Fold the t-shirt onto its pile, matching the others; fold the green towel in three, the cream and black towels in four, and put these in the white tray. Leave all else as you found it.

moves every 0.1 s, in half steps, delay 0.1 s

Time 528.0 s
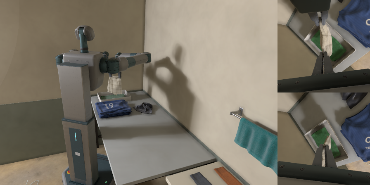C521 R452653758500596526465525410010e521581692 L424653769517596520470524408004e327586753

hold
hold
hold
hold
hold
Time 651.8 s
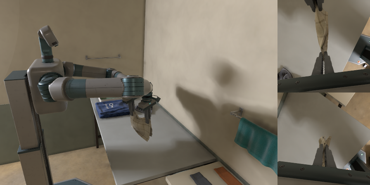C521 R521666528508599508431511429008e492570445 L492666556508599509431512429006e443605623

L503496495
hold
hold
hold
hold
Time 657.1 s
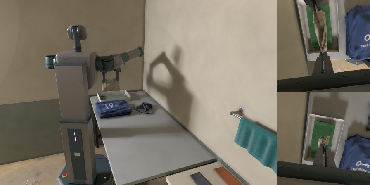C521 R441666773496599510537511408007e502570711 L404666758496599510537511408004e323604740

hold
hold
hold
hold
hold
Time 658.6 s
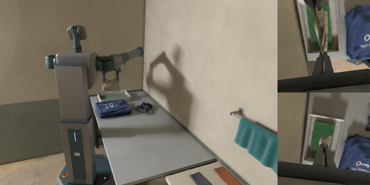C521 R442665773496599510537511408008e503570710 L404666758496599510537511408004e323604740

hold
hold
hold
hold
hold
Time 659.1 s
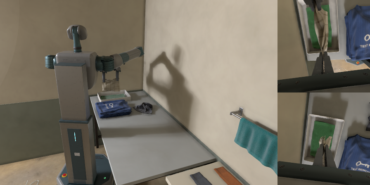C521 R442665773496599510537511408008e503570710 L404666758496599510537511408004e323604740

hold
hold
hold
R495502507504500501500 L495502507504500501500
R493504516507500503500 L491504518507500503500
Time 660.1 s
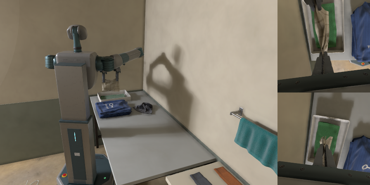C521 R440668778494598516536518409007e502572711 L402668763493598517536518409004e323604740

R488522535515500505500 L487522537515502505500
R486526535518500507500 L485526538518502507500
R485530538520500508500 L485530539520500506500
R483536538520500508500 L483536540522500506500
R483540540522500508500 L483542540522500506500
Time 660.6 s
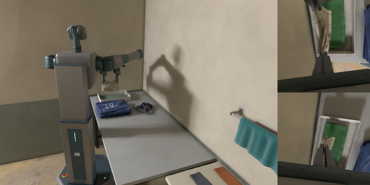C521 R438674786489596527535529411007e502577712 L400673771489596527535530411004e323605740

R483546538522500508500 L482546536522500508500
R482550536524500508500e491548506 L482552534522500508500
R483556530522500508500e491548506 L485556529522500508500
R486560525518500507500e489552506 L487560527518500507500
R489560518516500507500 L490560520515500505500
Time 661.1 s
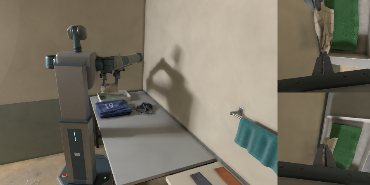C521 R435684794484590541533544416007e501585713 L397684779484590541533544416004e324610739

R492558510513500506500 L492558512513500504500
R498546492513500504500 L498546492513500504500
R507536472511500502500 L507538472e520524490
R512530457509500502500 L514530457509500502500
R517526452507500503500 L517526452
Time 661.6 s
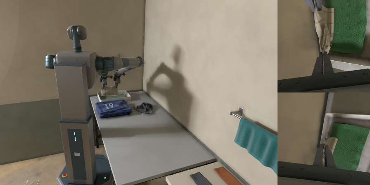C521 R435694794482586548531551420007e502595711 L397694779481586548531551420004e327616737

R514528455505500503500 L516528454504500501500
R513528461505500503500 L511528461504500501500
R510528466 L510528466504500501500
R508526470504500501500 L508526470
R507524472 L507526472502500502500
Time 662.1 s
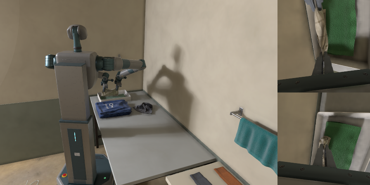C521 R438700786480584550530554422007e508601705 L400700771480584551531554422004e331621734

R505524475 L506524477502500502500
R506522478 L506524478502500502500
R504522481502500502500 L504522481
L503516485502500500500
R500508492
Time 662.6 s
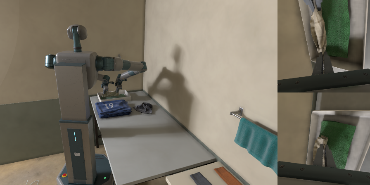C521 R440705781480583552530556422007e511606701 L402706767480583552530555422004e334625732

hold
hold
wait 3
R501502494 L499504494
R502510489502500500500 L500510490502500502500
R503518483 L503518485
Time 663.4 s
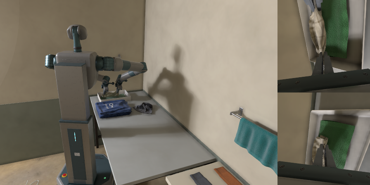C521 R440706781479583552530556423007e512607700 L402707766480583552530556423004e334626732

R506524480 L504524481504500501500
R508530476504500499500 L506530477
R509532472 L507532474
R507532472 L509532472
R507530472 L509530472
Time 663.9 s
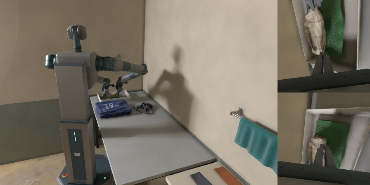C521 R441712777479582553530557424007e513612697 L403712763479582553530557424004e336630730

R506526477 L508526476
R506520480 L504520481
R504510487 L501512485
R500504492 L500506492
hold
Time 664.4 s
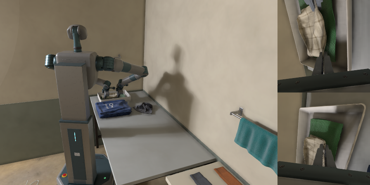C521 R443717773479582554530557424007e514616694 L405717758479582553530557424004e339634727

hold
hold
R500498492493500497520 L500496492494500499523
R503496485487500494521 L503494485487500496524
R504494481480500494500 L504492481482500493500
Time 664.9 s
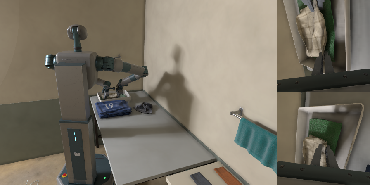C521 R443717772480583552530556423028e514616694 L405717758479583552530556423022e339634727

R504494477476500492500 L506492478478500490500
R506490477474500491500 L506490477475500488500
R507486474471500489500 L507486474471500489500
R509476472469500488500 L508476470469500488500
R510464469467500486505 L510466469467500488505
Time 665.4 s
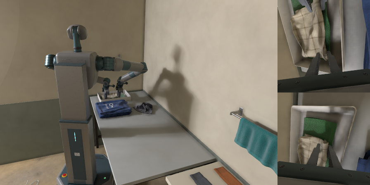C521 R445716768485591538533541415028e512608700 L407716753485591538533541415028e335633728

R507454472471500487500 L507454474471500489500
R502444479478500490504 L504446481478500490504
R501440485482500493500 L502440487484500493500
R500434490487500494504 L500436492487500494503
R498434492487500496500 L501434494489500496500
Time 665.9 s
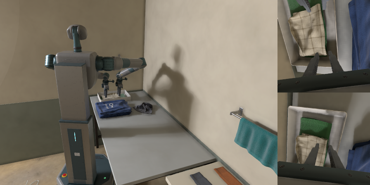C521 R446707764492597522535523409041e509597705 L408706749492597522535523409040e330630731

R499432494489500496508 L501434494489500496508
R499434496 L499436496
R498436498496500499507 L498436498496500499508
R498440500e502462502 L496440501
R496444501500500498506 L496444501500500500505e501470516
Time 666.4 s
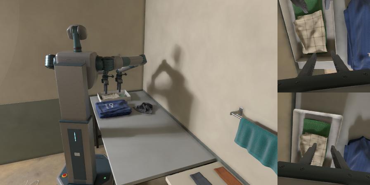C521 R446694764493598516536517408056e510589705 L409694749494598516536518408056e328624733

R496448503 L496448503
R497450505500500500505 L496450503500500500505
R494456503 L494456503
R496460503500500500504 L494462503500500500504
R496464503 L496464503
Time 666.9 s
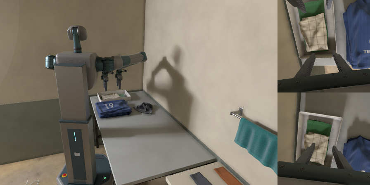C521 R446683765494598516536517408071e510581705 L408683750494598516535518408070e328618736

R496468503 L496468503
R496478501 L496478501
hold
L498494498
hold
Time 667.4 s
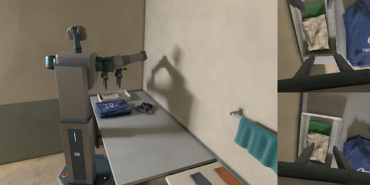C521 R446680765494598516536517408071e510579705 L408680750494598516535518408070e327616737

hold
hold
B500499497
B498498488
B496496475
B494493463
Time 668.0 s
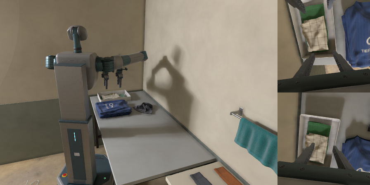C521 R452680762495599516532517407071e515579699 L414680749495598516532517407070e333616738

B492490451
B490489442
B489488434
L498498498 B489487429
B488487426
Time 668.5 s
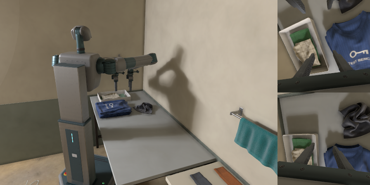C521 R485680738498599517513517402071e532579669 L445679733498598517513518402070e359616739

B488487426
B488487427
B489487431
B490489438
B492490448
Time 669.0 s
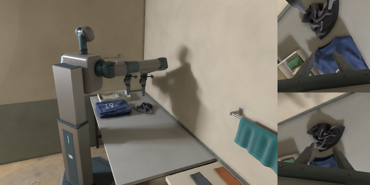C521 R521680697502598517486517403071e547579617 L482679702502598518486518403070e401616732

B494492458
B496494469
B497497482
hold
hold
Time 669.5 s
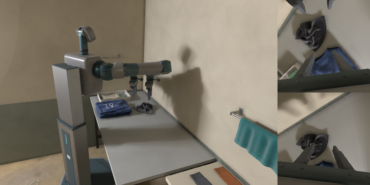C521 R534680676504598517474517405071e550579589 L495679686504598517474518405070e421616723

hold
hold
hold
hold
hold
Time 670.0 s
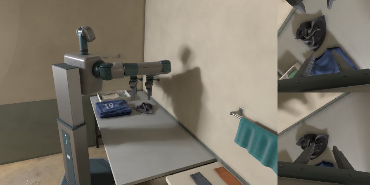C521 R533680676505598517474517405071e550579589 L494679686505598517474518405070e421616723

hold
hold
hold
hold
R498504498 L497504505500506500500
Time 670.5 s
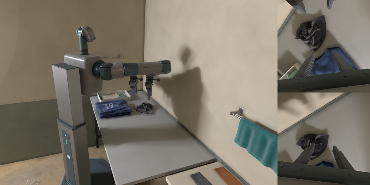C521 R533680676505598517475517405071e550579589 L494679686505598517474518405070e421616723

R498510498500498500497 L496510513500514500497
R498516500 L494516520498520500500
R496518501498496500500 L494518523498524500496
R496522501498496500500 L493522528498526502500
R496524499498494500495 L493526530498530502500
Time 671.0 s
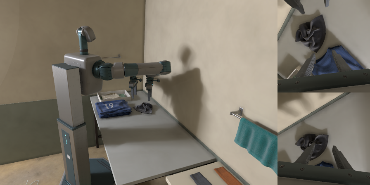C521 R533682676504599516476517404068e550581589 L494682689506599516464517408065e419616725

R498528498500494500500 L494528534496534503500
R498530500500494500500 L493532536496538503495
R498534500500494500500 L491534540496542503500
R498536500498494498495 L492536542496544503497
R498538500498492498500 L492538544496544503500
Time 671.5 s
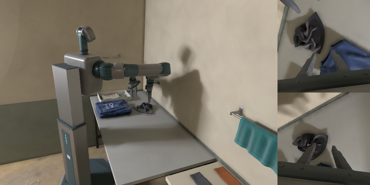C521 R533689676503599516480516403058e550584591 L493689697507599512442514420057e414617728

R498538500498492500497 L492538544496544503500
R498538498 L492538544496544501500
R500534498500494500500 L492534542496542501496
R500532498500494500500 L493532538498540500500
R498528500498494500497 L493528536498536502500
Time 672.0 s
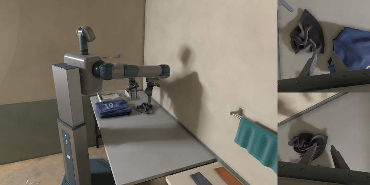C521 R534697676502599515484515402055e549589593 L492697705508599507420511441053e408619732

R498526500 L494526532498532502500
R498522500500496500500e495512517 L493522528498528502497
R498520498500496500500 L494520523498526500500
R496516501500496498500 L494518522498522500500
R496510499 L495512515500516500500
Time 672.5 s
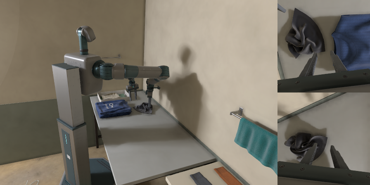C521 R534702676501599514487514402052e548592594 L491702711508600504409509459050e406620733

L496506509500508500500
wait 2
R498498500
hold
R498500500500500500497 L498500498
R500510500498502500500 L498510498
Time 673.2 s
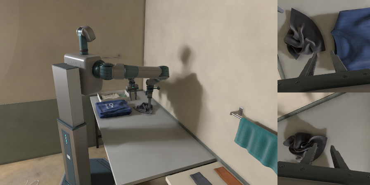C521 R534703676502599514488514402052e548592595 L491703713508600503407509464050e405620733

R504522499496506501500 L500524500500500500496
R508538498494508501500 L500540500
R508550498494512501495 L502552502
R507560497492514502500 L502562502e512528479
R506566497492514502500 L500568500500500500500
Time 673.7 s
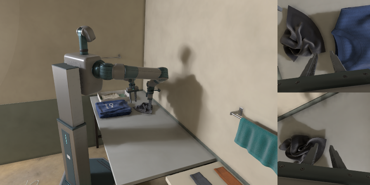C521 R535710676502599511483511402044e547596598 L492710713508600503407508464046e405623732

R502568498 L498568500
R500564498 L498562500500500500497
R498556498 L498552500500500500497
R498544498 L498542498
R498528500 L498526498
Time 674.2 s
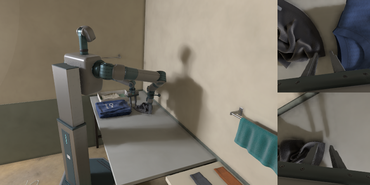C521 R536723676501600507478507403044e545604602 L492723713507600503407508464043e407629728

hold
hold
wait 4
R498498498 L496500501
R498500498
R498502498 L498502500
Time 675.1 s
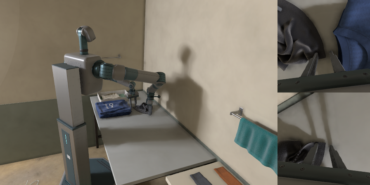C521 R536726676501600508478508403044e544607603 L492726713507600503407508464043e407631726

R498504500 L498504500
R498504500
R496504501 L498504500
hold
R496504499
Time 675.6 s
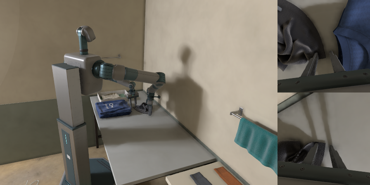C521 R536727676502600508478508403044e543608603 L492726713507600503407508464043e407632726

R496504501500500500494 L500502500500500500495
R499502504 L502502502
R499502506502500500493 L504500501502500498490
R500502508504500499500 L507500503501500496500
R500502508506500499494 L507500503503500495494
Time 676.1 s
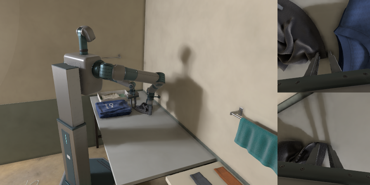C521 R536727677502600508478508403033e543608604 L493726713508600503407508464032e408632726

R500500510508500498500 L507500503503500493500
R500500508510500498490 L507502503502500491490
R500500510512500498490 L507502503504500489490
R500502508514500497496 L505500503504500487497
R500500508517500495500 L505500503507500484500
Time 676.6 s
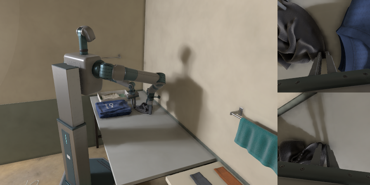C521 R537727678503599514478514403017e544608602 L494726714513599505408514464016e407632726

R500502508515500495494 L507500503505500485493
R500500510512500498493 L509500504504500489493
R500500508
R500500508 L505500503
hold
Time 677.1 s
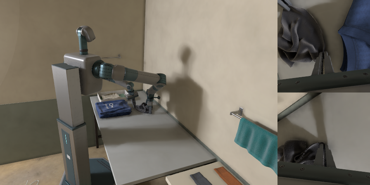C521 R537726680505598522479522405006e545609598 L496726715521598508409522464006e403633728

R499500504500500500490 L500502500500500500490
L500502500
R496498501
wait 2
R498484500498506500500 L496488503500496502500
R498468500496510501500 L498474502499492504500
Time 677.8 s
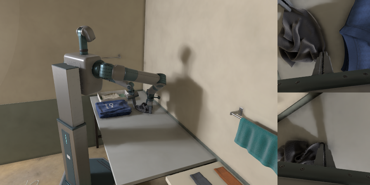C521 R537726681505598522479522405005e545609599 L497726715521597508409522464003e404633728

R500454502494514501500 L499460504497490507500
R500446502492514502500 L501450504496488509500
R502442500490516502500 L501442504496486509500
R502438500490518502500 L501438504496484509500
R502434500491520504500 L501434504498480509500
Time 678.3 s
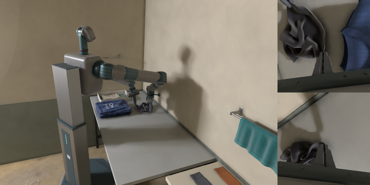C521 R538719681505598517471518406005e546604599 L497719716516598507411518458003e406629728

R502428502493522503500 L501430506497476507500
R506422501494526503500 L501424506497474505500
R509418502496530501500 L502418508498472502500
R508412500496532501500e505450503 L500410510498468502500
R509406502496534501500 L500406508498466502500e514452511
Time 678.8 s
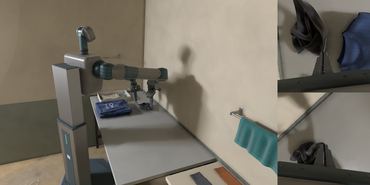C521 R539705681506599512456513411005e547596599 L498705717511599507418513444003e408623730

R509400502496536503500 L498400509496464503500
R507396503496534503500 L498396509497466505500
R506392501498526500500 L498392509498474502500
R504388501 L499388506
R502386502 L497386507
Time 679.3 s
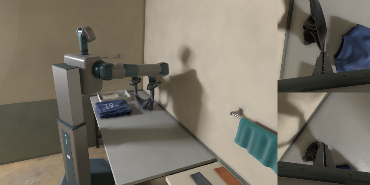C521 R542683682507599509436511424005e548583597 L498683719507599508434511426003e410610733

R501384504 L498384509
R501384504e497442494 L497384507e508434509
R500384502e495440497 L497386507e511434506
R500386502e493442497 L497388505e509434504
R498390500e493448497 L496390503
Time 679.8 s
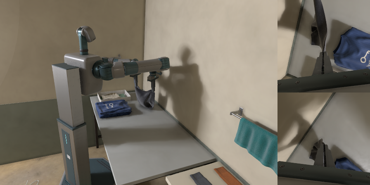C521 R543662683508599508435511425005e548573595 L499663721507599508435511425003e411600735

R498394500e493452495 L496392501
R496398501e491454498 L494398501
R494402499502500500500 L494404499
R494408499 L494408499502500500500
R493414497502500498500 L491414498
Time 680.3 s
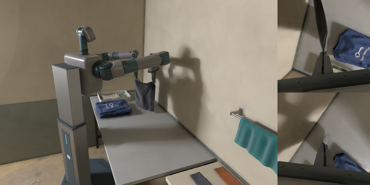C521 R543642683507599509435511425005e547563593 L498642721507599508435511425003e412588736

R491420498 L491420498502500498500
R491426496 L491426498502500498500
R491430498 L489432498
R489436496502502498500 L489436498e499448496
R491440498e492470500 L489440498502498500500e493438497
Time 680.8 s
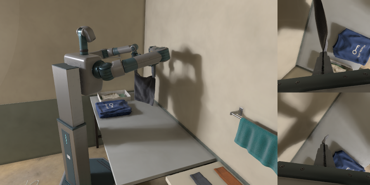C521 R542625682508599510435513425005e545555591 L497625721508599510435513425003e412577736

R491444496 L489444498e491444498
R491448496 L489448498502500498500e497456496
R491462498 L491464498
hold
hold
